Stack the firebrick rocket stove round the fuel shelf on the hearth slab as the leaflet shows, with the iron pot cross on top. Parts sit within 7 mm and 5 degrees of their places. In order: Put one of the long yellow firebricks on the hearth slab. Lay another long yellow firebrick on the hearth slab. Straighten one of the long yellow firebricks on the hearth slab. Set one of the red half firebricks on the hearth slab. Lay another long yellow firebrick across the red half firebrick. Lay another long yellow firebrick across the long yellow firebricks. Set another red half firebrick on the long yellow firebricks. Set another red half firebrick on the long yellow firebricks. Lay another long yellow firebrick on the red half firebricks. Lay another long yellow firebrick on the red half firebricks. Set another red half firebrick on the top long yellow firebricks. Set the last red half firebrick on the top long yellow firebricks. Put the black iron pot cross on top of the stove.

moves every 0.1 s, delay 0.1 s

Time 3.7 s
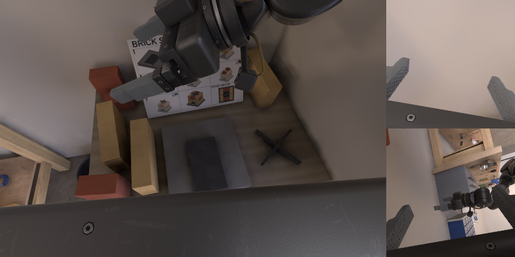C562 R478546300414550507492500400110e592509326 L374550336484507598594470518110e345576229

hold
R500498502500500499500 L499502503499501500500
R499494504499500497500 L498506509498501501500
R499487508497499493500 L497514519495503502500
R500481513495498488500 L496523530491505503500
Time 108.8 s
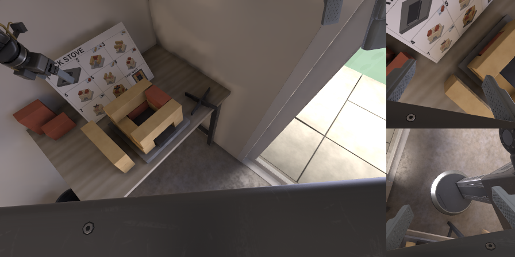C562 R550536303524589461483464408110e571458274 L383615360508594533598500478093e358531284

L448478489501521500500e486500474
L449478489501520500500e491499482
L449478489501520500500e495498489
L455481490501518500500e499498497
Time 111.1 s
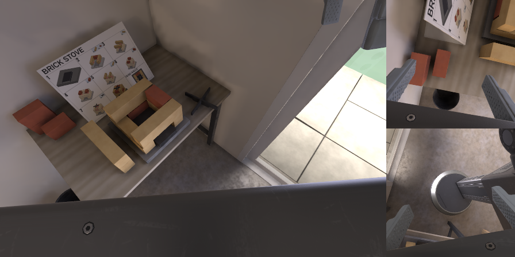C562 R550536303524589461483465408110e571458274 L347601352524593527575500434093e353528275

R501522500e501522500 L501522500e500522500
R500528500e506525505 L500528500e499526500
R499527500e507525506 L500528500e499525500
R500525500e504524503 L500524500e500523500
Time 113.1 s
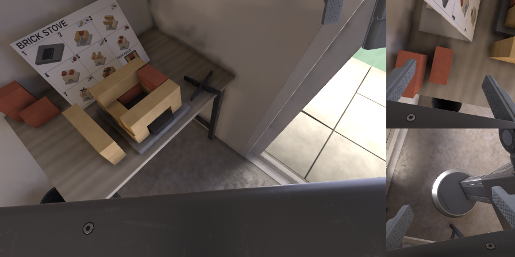C562 R550536303524589461483464408110e571458274 L347603352524593527575500434093e353529275

L500539500e497525503
L500549500e497530503
L499554500500500500500e498528504
L499557500
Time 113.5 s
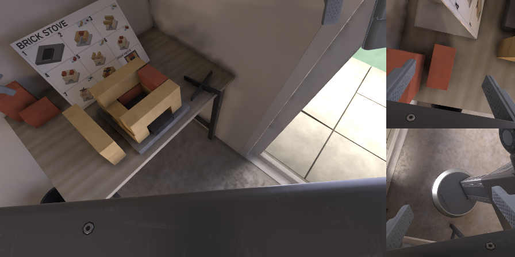C562 R550536303524589461483465408110e571458274 L347620352524593527575500434093e352539276

L500557500
L500554500
L500549501
L500544501
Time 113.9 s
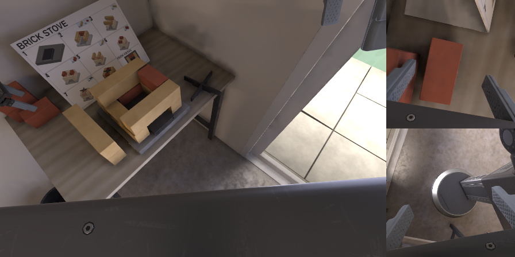C562 R550536303524589461483465408110e571458275 L347642352524593527575500434093e353551280

L500538500
L501529500
L500522500
L500515500
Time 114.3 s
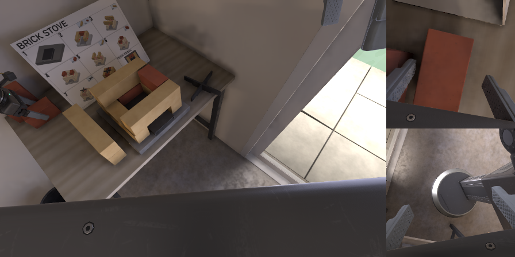C562 R550536303524589461483465408110e571458275 L347655352524593527575500434093e356559283

L500510499500500500460
L500505500500500500460
L500503500500500500460
L500501500500500500460
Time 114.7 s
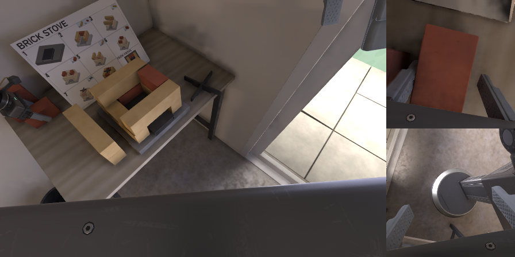C562 R550536303524589461483464408110e571458275 L347658353524593527575500434065e357561284

L502501499500500500460
L502500499500500500490
L502500499500500500490
L502500499500500500490
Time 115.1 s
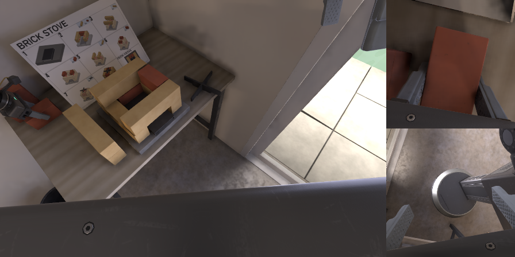C562 R550536303524589461483464408110e571458275 L347658353524593527575500434057e357561284

hold
hold
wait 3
L502495499
L502487499
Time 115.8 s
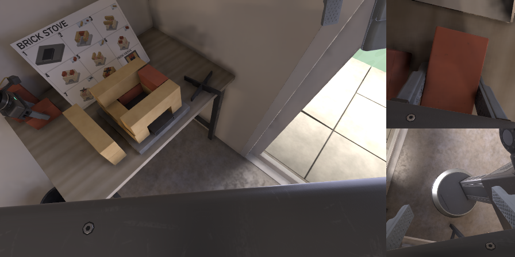C562 R550536303524589461483464408110e571458275 L347658352524593527575500434057e357561283

L501472500
L501457500
L502443499
L503437499500499500500
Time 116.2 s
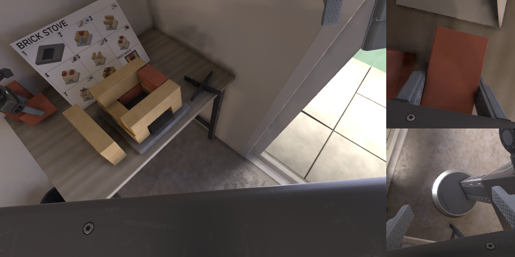C562 R550536303524589461483464408110e571458274 L347645352523593527575500434057e354552279

L504435500
L505435500500498499500
L506436500500497499500
L508436500500496500500
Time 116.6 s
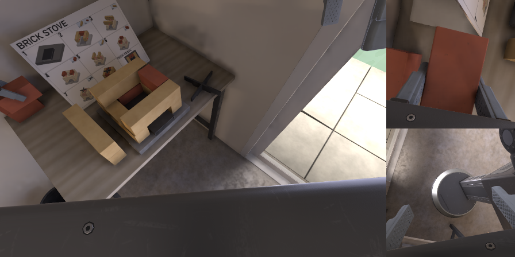C562 R550536303524589461483464408110e571458274 L349620352523593527577499437057e351540274

L511437500501495500500
L513436500501494500500e500473490
L516437499500493500500e502472491
L520438499500491500500e503473492
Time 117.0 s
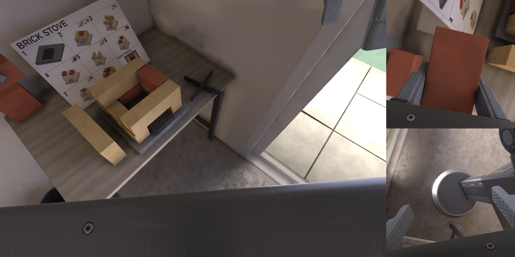C562 R550536303524589461483464408110e571458274 L352600352521593529581500442057e351532271

L525440498500488500500e504471492
L531444498500485500500e505470490
L536454497501482500500e506471492
L540466497501481500500e506478495
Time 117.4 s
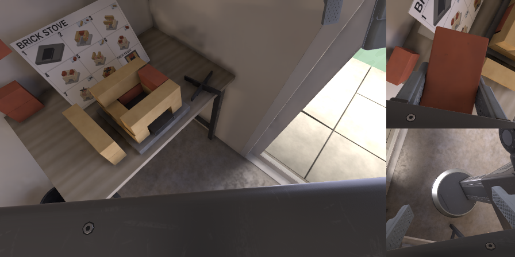C562 R550536303524589461483464408110e571458274 L364577351514593533592500460057e353519267

L541478496500480499500e507480498
L540488496500480499500e508483503
L540494496500479500500e509485507
L540496496500480500500e513483511
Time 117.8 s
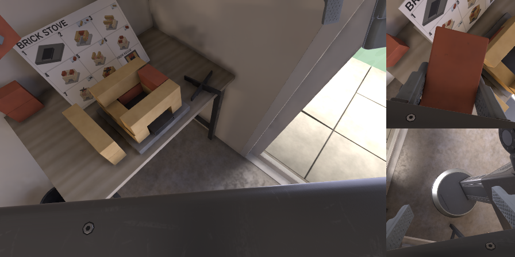C562 R550536303524589461483464408110e571458274 L380572350504593536599500488057e356512268

L540496496500480500500e517478513
L540496495500480500500e521477517
L540497495500480500500e524476519
L541497495500480499500e530472520
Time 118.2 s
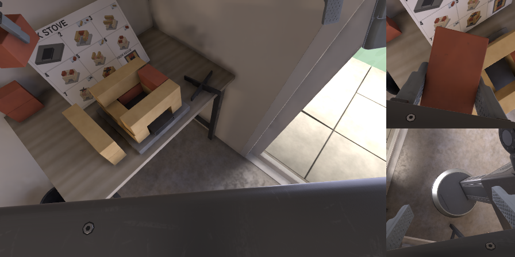C562 R550536303524589461483464408110e571458274 L395572348494593536599500516057e364503275

L540497495500479499500e534472522
L540498494500479500500e536476524
L540502494500480500500e539480526
L540508494500480500500e545479526
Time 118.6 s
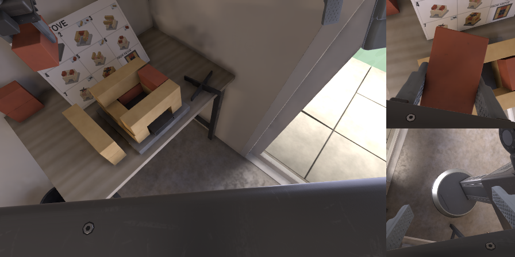C562 R550536303524589461483464408110e571458274 L409572347486593533592500540057e374496282

L539518494500479500500e547486530
L539527495500480500500e546497534
L534538495500483500500e540511537
L528545496500486500500e534520537
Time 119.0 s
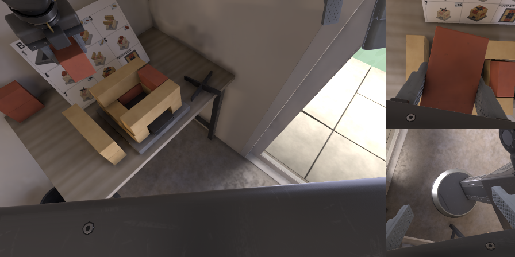C562 R550536303524589461483464408110e571458274 L426584345476593527575500566057e396492299

L520552496500489500500e527528535
L514553497500493500500e521533531
L508548497500496500500e514532525
L504539498e508527518
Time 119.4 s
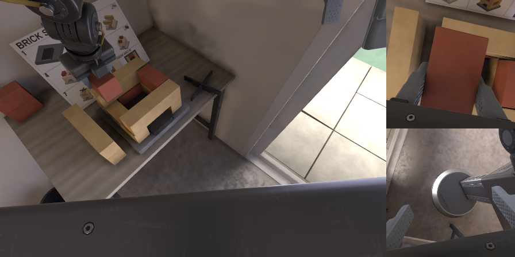C562 R550536303524589461483464408110e571458274 L432605344473593524567500574057e405505312

L501526498e502522512
L501516498e498517507
L501505499
hold
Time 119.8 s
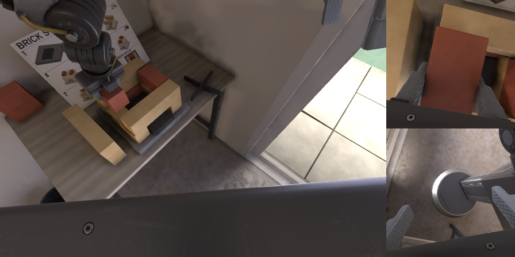C562 R550536303524589461483464408110e571458274 L433614344473593524567500574057e405512315

hold
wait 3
L500497498
hold
hold
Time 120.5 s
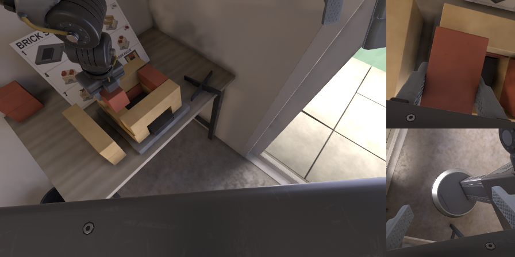C562 R550536303524589461483464408110e571458274 L433614344473593524567500574057e405513315

hold
L501503499
L501510499501499500500
L501521499
L501528499
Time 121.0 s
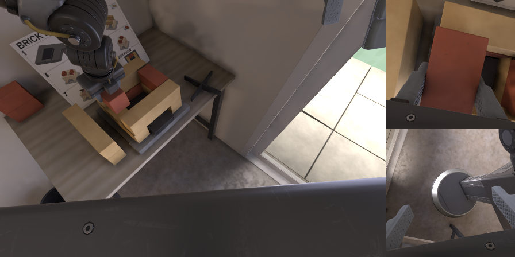C562 R550536303524589461483464408110e571458274 L433617344473593524566500575057e406516317

L501530499
L501527499
L500521499
L500515498
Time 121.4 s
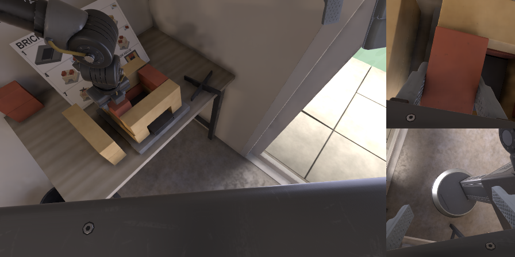C562 R550536303524589461483464408110e571458274 L433630344473593524566500575057e407526320

L501509499e504508503
L501507499500500500517e503503502
hold
hold
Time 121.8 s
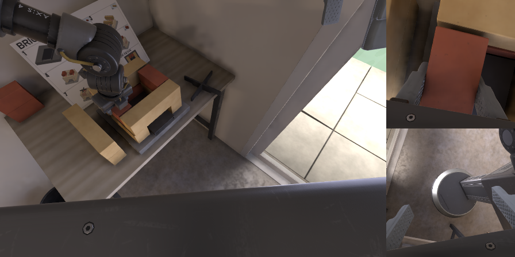C562 R550536303524589461483465408110e571458274 L433635344473593524566500575057e408529322

hold
hold
L500495500
L500487500
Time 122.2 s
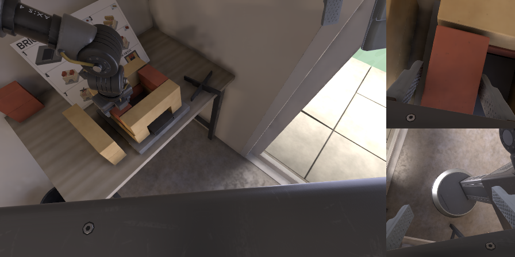C562 R550536303524589461483464408110e571458275 L433635344473593524566500575074e408528321

L499476503
L495469507499500499509
L487467515498500498500
L480470521496500496500
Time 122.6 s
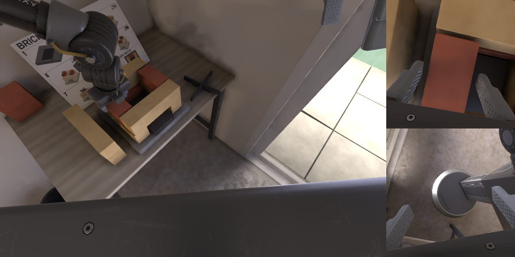C562 R550536303523589461483464408110e571458275 L431625346474593524566500575074e403520318

L476479515496500495500
L475486502496500495500
L476491482495500495500e467492479
L479493465495500495500e465492475
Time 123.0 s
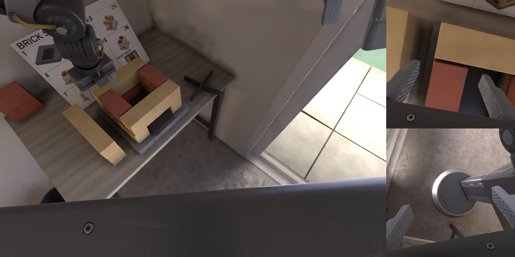C562 R550536303524589461483464408110e571458274 L422617349480596518567500575083e391516310

L483496453496500495500e466494474
L486497449497500496500
L490497453497500497500
L494498460497500498500
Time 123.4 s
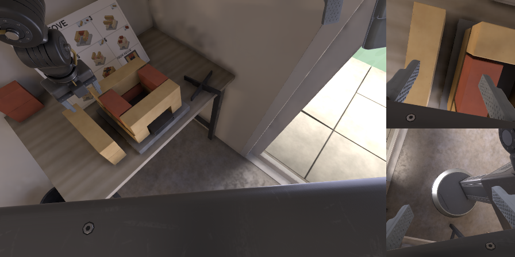C562 R550536303524589461483465408110e571458275 L416615332486598514567499575083e378514300

L497499472
L498500482
L499500491499500500500
hold
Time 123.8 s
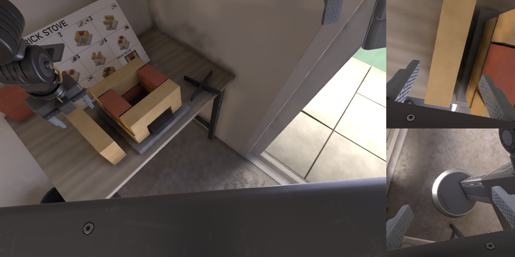C562 R550536303523589461483464408110e571458274 L414615321487598512567500575083e374514297

hold
hold
hold
L500507501
L498515502
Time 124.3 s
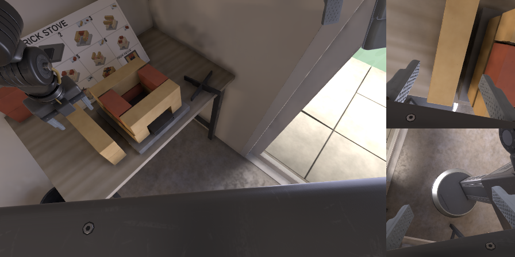C562 R550536303524589461483464408110e571458274 L414616321487599511567500575083e374515297

L496529503e494530508
L495539505
L494544504
L495541504e495537506
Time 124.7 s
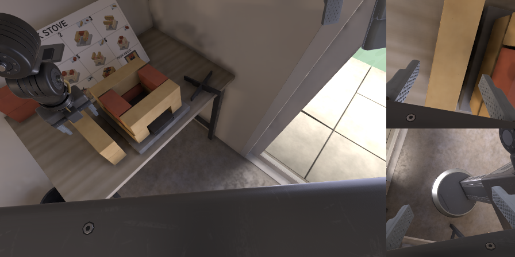C562 R550536303524589461483465408110e571458274 L412630323487599511567500575083e373528301

L496533503e493535502
L497525503
L498517502
L499511501500500500460
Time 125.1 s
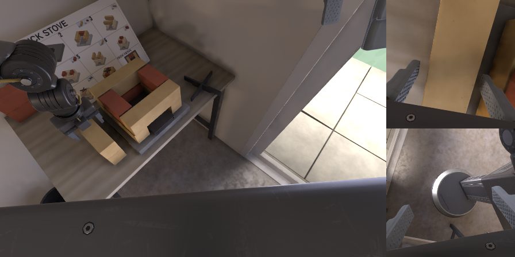C562 R550536303524589461483465408110e571458275 L411641324487599511567500575083e371539302

L500505501500500500460
L500503500500500499460
L500501499500500499460
L500500500501500500460
